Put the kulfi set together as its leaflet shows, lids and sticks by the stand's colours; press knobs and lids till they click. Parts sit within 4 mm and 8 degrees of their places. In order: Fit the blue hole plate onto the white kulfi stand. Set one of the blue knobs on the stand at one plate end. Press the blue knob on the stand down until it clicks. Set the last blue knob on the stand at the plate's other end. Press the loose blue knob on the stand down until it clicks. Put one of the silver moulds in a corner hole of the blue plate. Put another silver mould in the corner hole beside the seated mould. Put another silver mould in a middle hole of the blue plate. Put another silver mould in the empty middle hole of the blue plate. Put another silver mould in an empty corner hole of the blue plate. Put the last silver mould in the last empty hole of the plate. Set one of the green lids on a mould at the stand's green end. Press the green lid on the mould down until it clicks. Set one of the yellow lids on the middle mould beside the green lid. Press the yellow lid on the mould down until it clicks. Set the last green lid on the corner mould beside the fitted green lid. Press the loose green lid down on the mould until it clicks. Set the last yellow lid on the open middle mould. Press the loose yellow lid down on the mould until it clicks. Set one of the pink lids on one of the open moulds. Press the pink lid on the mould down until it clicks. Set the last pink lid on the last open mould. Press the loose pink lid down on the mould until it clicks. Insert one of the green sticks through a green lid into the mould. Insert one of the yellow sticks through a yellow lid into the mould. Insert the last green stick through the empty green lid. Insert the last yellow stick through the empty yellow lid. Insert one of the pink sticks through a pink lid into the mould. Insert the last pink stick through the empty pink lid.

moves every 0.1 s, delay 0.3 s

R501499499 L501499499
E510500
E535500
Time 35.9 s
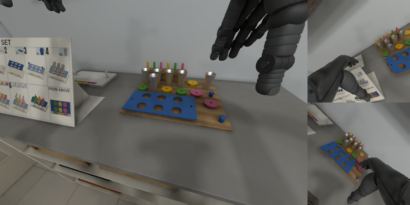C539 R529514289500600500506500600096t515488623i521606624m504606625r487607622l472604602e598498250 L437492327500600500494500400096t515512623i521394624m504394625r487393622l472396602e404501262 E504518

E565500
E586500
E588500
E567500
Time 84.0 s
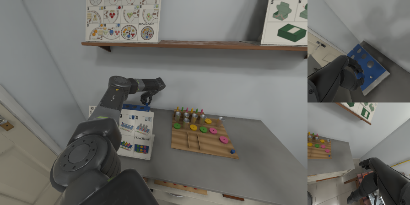C536 R607519243500600500576500565096t515488623i521606624m504606625r487607622l472604602e613523173 L481626424500600500594500467014t515468624i524439625m507439625r490457556l478458551e459557357 E550535

L442499511500508500500
L442499511500507500500t500488497i500504499m499507497
L440500511501507500500t500489497
L442500510501507500500t500487496
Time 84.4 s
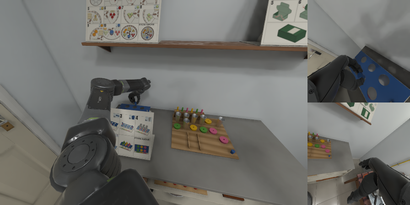C536 R608520243500600500576500565096t515488623i521606624m504606625r487607622l472604602e613524173 L458627428500600500590500457014t516468624i523439625m507439625r490457556l478458551e442558353 E550535

L446501510500507500500t500489497
L453503509500507500500t500488496
L466507506t500487496i499505498m500508497
L478510504501502501500t500486496
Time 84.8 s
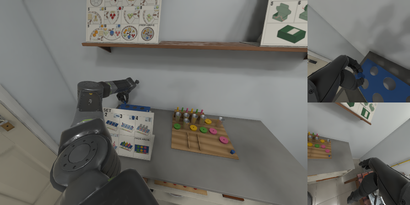C536 R608520243500600500576500565096t515488623i521606624m504606625r487607622l472604602e614524173 L434628433500600500586499448014t515468624i524439625m506439625r490457556l478458551e431559348 E550535

L491510502
L499508500t500491497i499503499m500507497
L501505499
L501503499
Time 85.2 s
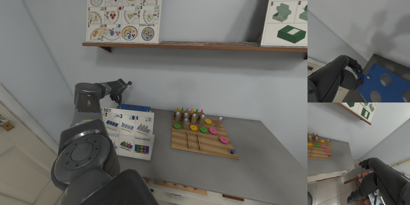C536 R608520243500600500576500565096t515488623i521606624m504606625r487607622l472604602e614524173 L421632436500600500583500443013t515468624i524439625m506439626r490457556l478458551e428560346 E550535

L500502499t500490497
Lt500488497i499504499
Lm499508497
hold
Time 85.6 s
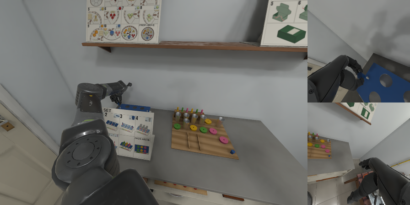C536 R608520243500600500576500565096t515488623i521606624m504606625r487607622l472604602e614524173 L421635436500600500582500443014t515468624i524439625m507439625r490457556l478458551e429561347 E550535

hold
L502505499t500489497m500507497
L502512500t500490497
L502514500i500503499
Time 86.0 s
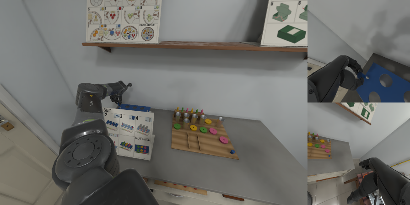C536 R608520243500600500576500565096t515488623i521606624m504606625r487607622l472604602e614524173 L421635436500600500583500444014t515468624i523439625m506439626r490457556l478458551e429561347 E550535

L502512500
L501509499
L501507499t500491497
L501503499m500506497
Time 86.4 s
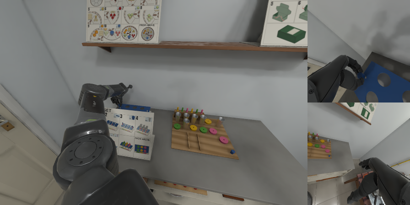C536 R608520243500600500576500565096t515488623i521606624m504606625r487607622l472604602e614524173 L421640436500600500583500444014t515468624i524439625m506439626r490457556l478458551e431562348 E550535

hold
Lt500490497m500507497
Lt500488497i499504499m499508497
hold
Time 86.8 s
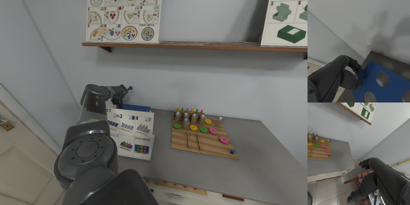C536 R608520243500600500576500565096t515488623i521606624m504606625r487607622l472604602e614524172 L422643436500600500583500444014t515468624i524439625m506439625r490457556l478458551e433564349 E550535

hold
L500501499
L500503499t500492498i499504499m500506498
L501503499t500497499i500501499m500502499
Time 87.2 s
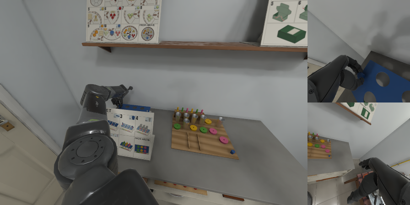C536 R608520243500600500576500565096t515488623i521606624m504606625r487607622l472604602e614524172 L422642436500600500583500444014t515468624i524439625m506439625r490457556l478458551e433564349 E550535

Lt500501500i500499500m500499500
Lt500501500i500498500m500499500
Lt500502500i500498500m500498500
Lt500502500i500497500m500498500
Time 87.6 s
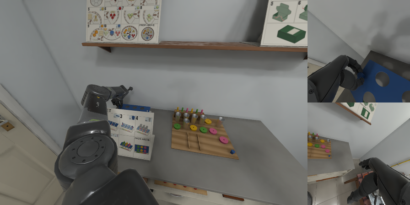C536 R608520243500600500576500565096t515488623i521606624m504606625r487607622l472604602e613524173 L422644436500600500583500444016t515469624i524438625m506437626r490457556l478458551e434564349 E550535

Lt500504500i500496500m500495500r500501501l500501501
Lr500501502l501502503
Lt500503500r500502506l501502505
Li500499500r500501504l500500504
L500497499r500501507l500500503
L500490499r500501505
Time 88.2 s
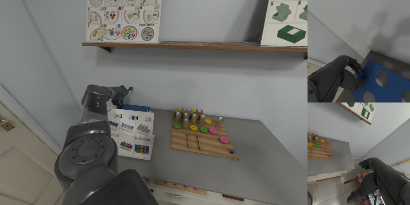C536 R608520243500600500576500565096t515488623i521606624m504606625r487607622l472604602e614523173 L422644436500600500583500444025t515473624i524433625m506433626r490458557l478460552e434564349 E550535

L500484499r500501503l500500502
L500485498r500500501
L500491497l500500502
L501496498
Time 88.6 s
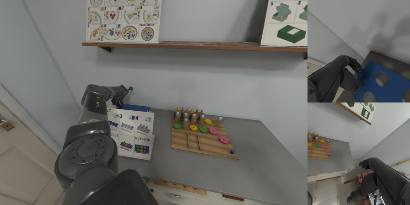C536 R608520243500600500576500565096t515488623i521606624m504606625r487607622l472604602e613523173 L422643436500600500583500444027t515474624i524433625m506432626r490460565l478460557e433564349 E550535

hold
hold
Lt500495500i500504500m501506499
hold
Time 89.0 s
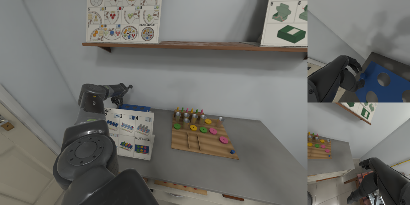C536 R608520243500600500576500565096t515488623i521606624m504606625r487607622l472604602e614524173 L422639436500600500583500444027t515474624i524433625m506432626r490460566l478460559e431562348 E550535

Li500504500m500505500
Lt500496500i500504500m500504500
Lt500496500i500504500m500504500
Lt500496500i500504500m500505500
Lt500496500i500504500m500504500
